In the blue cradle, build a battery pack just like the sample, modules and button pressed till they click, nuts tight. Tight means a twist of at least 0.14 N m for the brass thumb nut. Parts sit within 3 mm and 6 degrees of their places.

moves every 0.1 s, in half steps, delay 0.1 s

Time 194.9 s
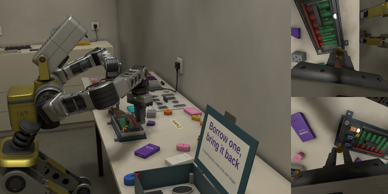C518 R488642596500600500429500571020e460589530 L456643641500600500401500514020e434591710

R501522502500488500500 L499514504
R500528502 L500516502
R500524500 L500518500e500502500
R500514500 L500516500
L500512500
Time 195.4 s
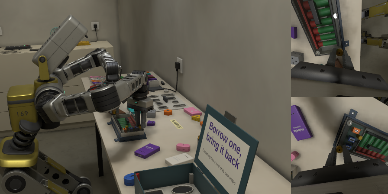C518 R488647597500600500424500565020e461592530 L456647642500600500401500513020e434592711

L500508500
hold
hold
R500502500500530500500 L500504500500532500500
R500502500500564500500 L500504500500566500500
R500502500500592500500e497486503 L500504500500594500500
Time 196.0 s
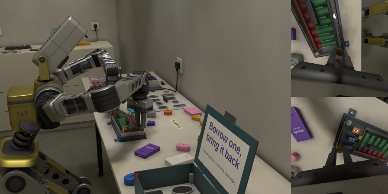C518 R488648597500600500436500576020e461592530 L456648642500600500404500529020e434594711

R500502500500610500500 L500502500500610500500
R500502500500618500500 L500502500500618500500
R500502500500620500500e497486503 L498502501500622500500e504518501
R500502500500620500500 L498502501500622500500
R500502500500620500500e495482505 L500502502501620502500
